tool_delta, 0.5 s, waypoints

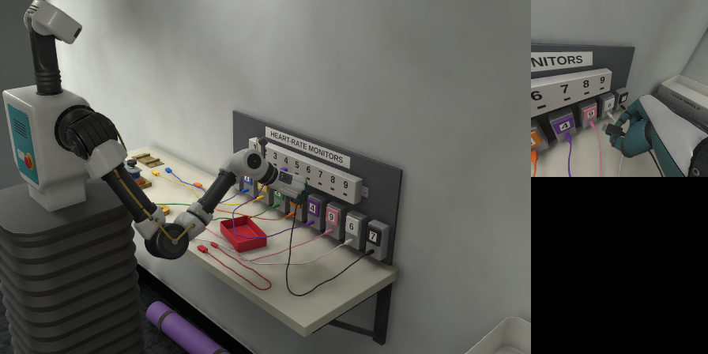R 107 761 1551, 24 87 43, 96 -14 -25, 6, tips 16 31 124, 16 60 125, 7 45 63, -10 43 55, -22 42 51. Base. Camera 1829, 0 41 91, 100 -1 0

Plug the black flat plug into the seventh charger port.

R546498510488506543494t501514496i502486495m500500500r500500500l500500500 B500500500
